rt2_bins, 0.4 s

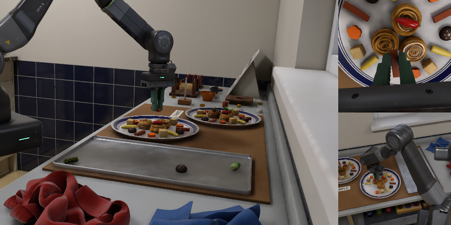R 356 453 86, 2 -1 -100, -30 -95 0, 12. Base. Camera 1138 -518 356, -59 78 -22, 79 61 6

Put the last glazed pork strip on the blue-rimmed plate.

0 83 137 100 128 127 107 230 128 128 128
